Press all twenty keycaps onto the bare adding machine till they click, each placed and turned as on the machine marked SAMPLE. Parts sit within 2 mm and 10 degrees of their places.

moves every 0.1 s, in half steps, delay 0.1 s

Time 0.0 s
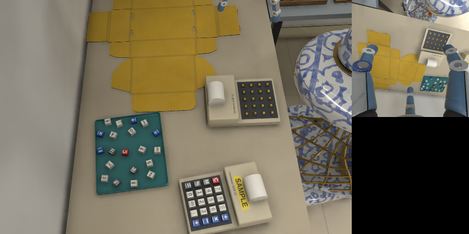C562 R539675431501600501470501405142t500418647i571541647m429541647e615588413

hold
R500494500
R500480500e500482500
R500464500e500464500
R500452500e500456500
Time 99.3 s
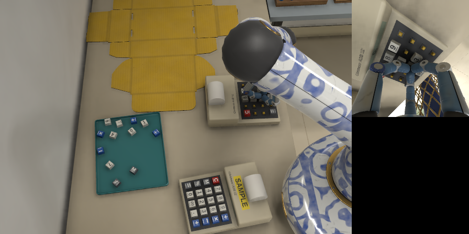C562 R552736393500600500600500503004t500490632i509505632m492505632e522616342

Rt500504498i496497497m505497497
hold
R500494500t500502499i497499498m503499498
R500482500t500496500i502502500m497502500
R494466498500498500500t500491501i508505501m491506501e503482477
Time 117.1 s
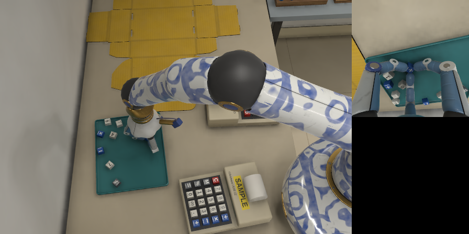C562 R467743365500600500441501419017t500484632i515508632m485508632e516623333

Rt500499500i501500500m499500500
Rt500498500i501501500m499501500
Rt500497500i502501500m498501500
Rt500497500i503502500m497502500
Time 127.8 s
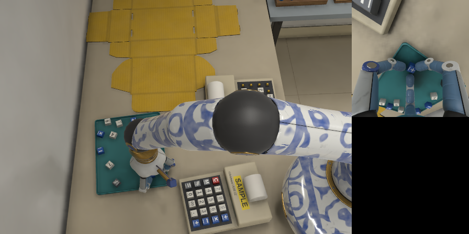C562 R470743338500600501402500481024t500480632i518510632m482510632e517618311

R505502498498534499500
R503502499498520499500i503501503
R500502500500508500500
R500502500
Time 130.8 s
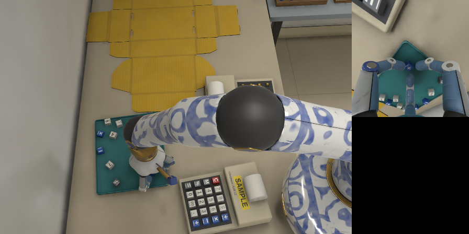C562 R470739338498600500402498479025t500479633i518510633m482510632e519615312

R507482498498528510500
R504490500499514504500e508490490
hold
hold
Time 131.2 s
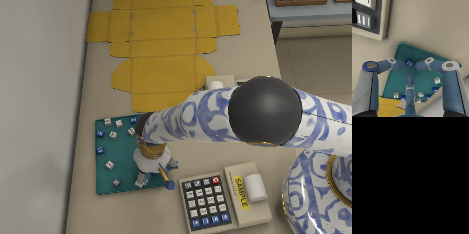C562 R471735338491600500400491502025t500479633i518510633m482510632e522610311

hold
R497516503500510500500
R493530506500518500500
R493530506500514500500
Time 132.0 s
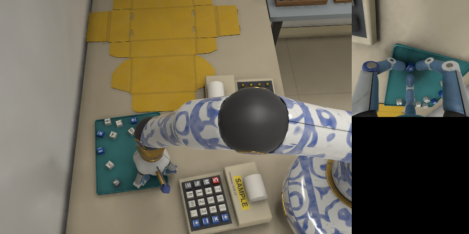C562 R470742339491600501401491511025t500479633i518510633m482510632e519615310

hold
hold
Rt500503500i497499500m502499500
Rt500505500i495498500m504498500
hold
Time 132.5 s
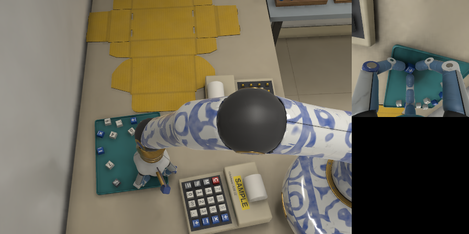C562 R470743339491600501401491511024t500480633i518510633m482510632e519616311

Rt500504500i496497500m504498500
Rt500504500i496497500m504498500
Rt500500499i498499498m502499499
Rt500502498i495497496m505498497
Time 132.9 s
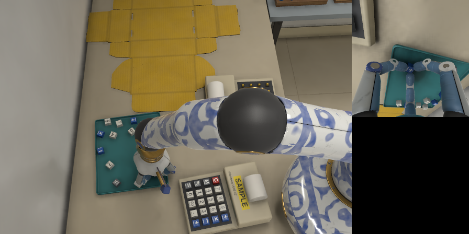C562 R470742339491600501401491511017t500484633i514508634m485508633e519616311

Rt500503497i494497495m506497496
hold
hold
R500498500
R500488500
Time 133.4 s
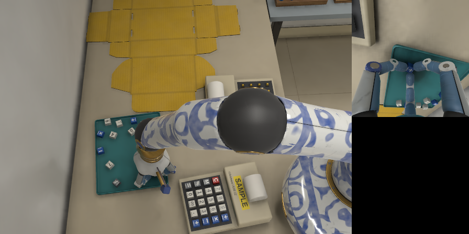C562 R470743339491600501401491511017t500484633i514508633m485508633e519616311

R502474501
R508452507
R516434515499498502500
R535424531499496502500
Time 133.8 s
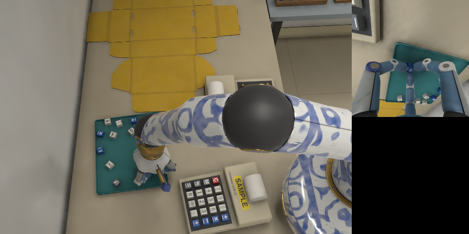C562 R471737339490600501401490511017t500484633i514508633m485508633e521611310

R553422551499496502500
R567432565499496502500
R574446573500496500500
R578456574500496500500
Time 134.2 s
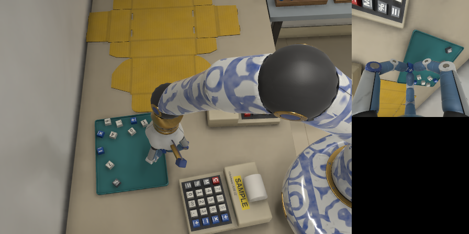C562 R481721349488599501401488508017t500484633i514508633m485508633e532597317

R579464577501496503500e547462540
R582472580501496503500
R582480582500496500500
R583488583500496500500
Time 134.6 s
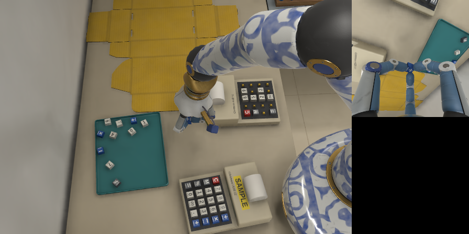C562 R498712366485599500401485505017t500484633i514508633m485508633e543588326

R583494583501496503500
R584502581501496503500
R584510581502496501500
R582522580500496500500
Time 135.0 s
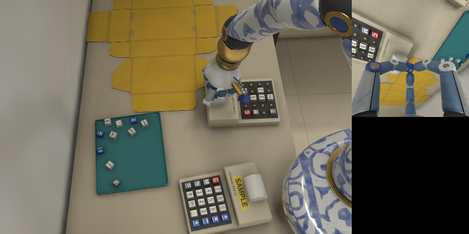C562 R516711383483599500401483501017t500484633i514508633m485508633e552585339

R579536577499496502500
R570554569501496503500
R559566558
R541568538502498501500
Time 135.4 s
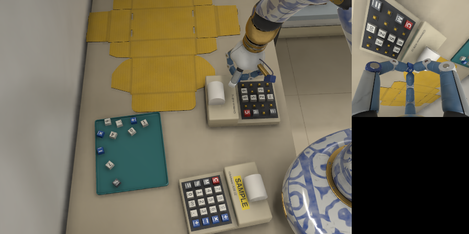C562 R533719400482598499402482498017t500484632i514508633m485508633e556590355

R522560520501498503500e506538554
R510544508501498503500
R501526503t500502498i493498496m506497495
R500510500
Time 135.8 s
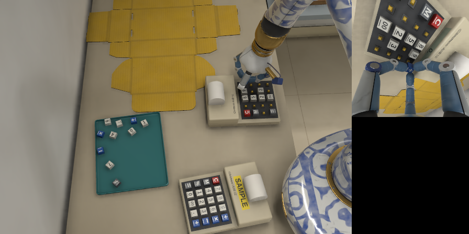C562 R539732405481598499402481496017t500484632i514508633m485508633e557598368

hold
hold
hold
R498502499
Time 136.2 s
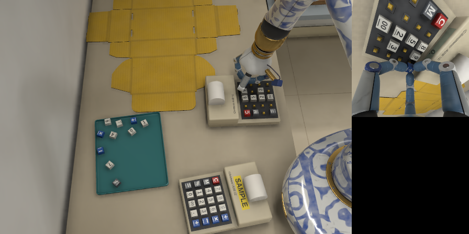C562 R539733405480598499402480496017t500484632i514508633m485508632e557599369

R496506499500502500500
R498510499
R500512500
R500510500
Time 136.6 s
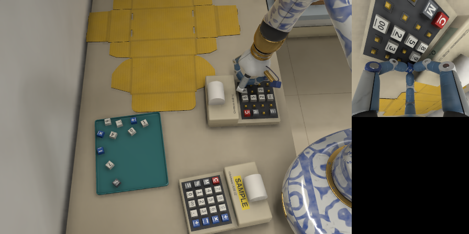C562 R539735405480598499402480497017t500484632i514508633m485508632e557600369

R500506500
R500502500
hold
hold
Rt500501500i497499498m503498498
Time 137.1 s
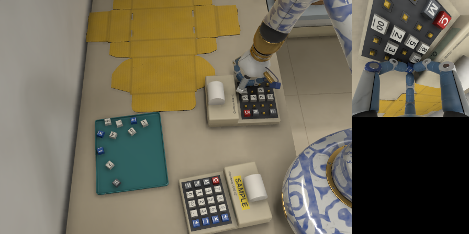C562 R539736405480598499402480497017t500484632i514508633m485508632e557601370

Rt500501500i499500500m501500500
Rt500499500i501501500m499501500
Rt500498500i502501500m498501500
Rt500497500m498501500
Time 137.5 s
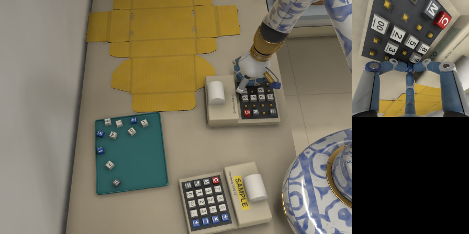C562 R539736405480598499402480497018t500483632i514508632m484508632e557601370

Rt500498500
R500498500i502501501
R500490500i502501501
R500488500
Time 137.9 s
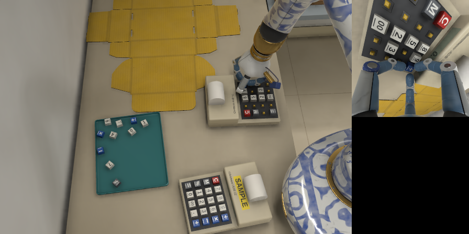C562 R539736405480598499402480497022t500481632i516509633m483509633e557601370

hold
Rm500501500
hold
hold
R500500500500500494500t500505500i495497500m505498500
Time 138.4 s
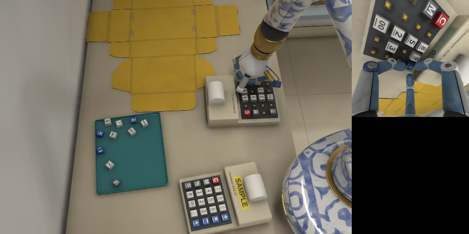C562 R539734405480598499402480497023t500481632i517509633m483510633e557600369

R501498498500500483500
R499500497501500477500
R496502499502500473500t500504500i495497499m504497500
R497504501502500479500m504497500
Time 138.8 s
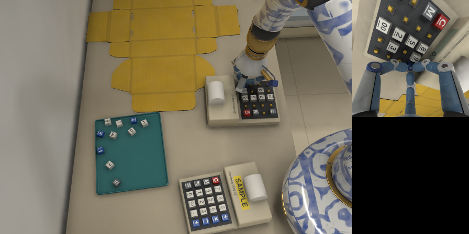C562 R539734405493600499400493497013t500486632i512507633m487508633e549601365

R498508499500500489500t500504500m504498500
R502510501t500501500i498499499m502499499
Rt500501500i499500500m502499500
R500504500i498499499m502499499
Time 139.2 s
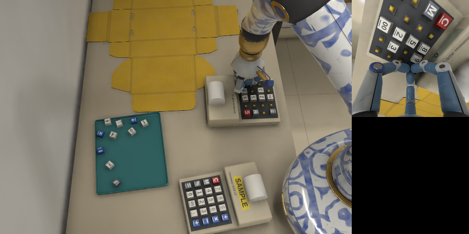C562 R539736405500600500400500497004t500489632i509505632m491505632e542604361

R500500500t500502499i496498498m504497498
Rt500503498i495497497m505497497
Rt500503498
Rt500503499
hold
Ri496499498
R500494500t500494501i506504501m494504501
R498482499t500487502i511507501m489506501
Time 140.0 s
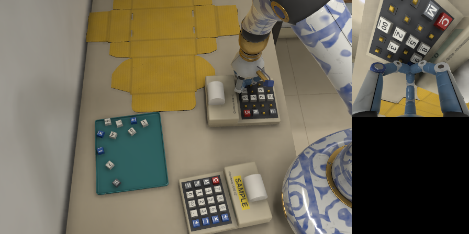C562 R539736405500600500400500497000t500491631i507503631m493504631e542604361

R495464496t500488502
R490444492500498500500t500493500m493504501
R475428481500496500500i503502501
R449420465500494500500
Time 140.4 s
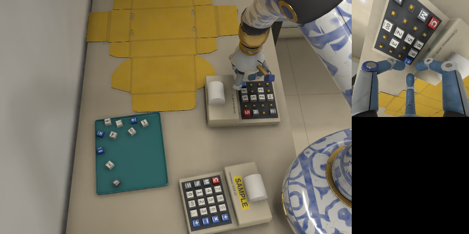C562 R538726404500600500400500496024t500479633i517510632m483510632e543600356

R428422448498492499500
R413436437498492499500
R403452431500492500500
R400464428500492500500e481496434
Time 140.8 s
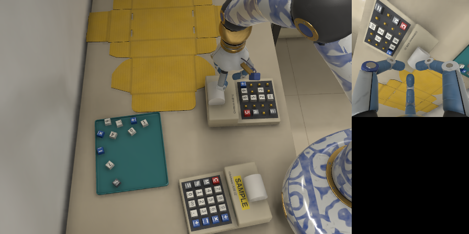C562 R522711393500600500400500491025t500479632i518510633m482510633e544591340

R398474427498492499500
R396482426498492499500
R396488426500492500500
R398492425499492502500
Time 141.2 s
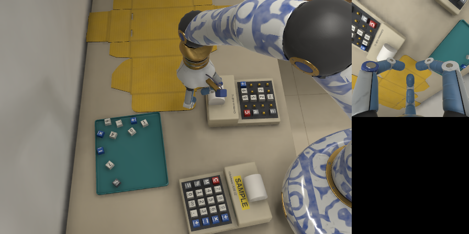C562 R499705377501600500401501485026t500479632i518510633m482510633e539592327

R398496425499492502500
R396500426499492502500e462534461
R396504426499492502500
R397508424499492502500
